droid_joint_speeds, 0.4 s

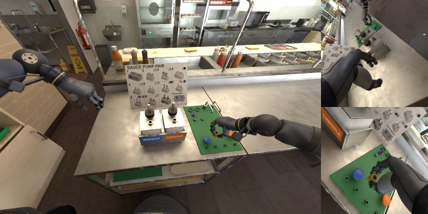R joints 93 80 -109 127 63 -42 28, 443 -270 76, 0 0 -100, 87 49 0, 16, tips 16 33 124, 23 63 125, 7 64 125, -10 40 59, -21 40 53. L joints 98 76 -85 102 126 -82 -57, 440 321 233, -1 0 -100, -10 100 0, 44, tips 15 -17 124, 23 -76 126, 6 -77 125, -10 -40 66, -21 -39 59. Torso joints 650. Base. Camera 131 4 564, 71 4 -70, 5 -100 0

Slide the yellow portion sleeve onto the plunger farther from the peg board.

[0.33, -0.52, 0.14, 0.14, 0.07, -0.44, 0.60, 0.99, 0.000, 0.000, 0.000, 0.000, 0.000, 0.000, 0.000, 0.000, 0.000, -0.001, 0.002, -0.002, -0.001, 0.002, -0.002, 0.02, 0.00, 0.01, 0.00, 0.00, -0.02, 0.02, 0.54, 0.000, 0.000, 0.000, 0.000, 0.000, 0.000, 0.000, 0.000, 0.000, 0.000, 0.000, 0.000, 0.000, 0.000, 0.000, -0.008, 0.000, 0.000, 0.000]
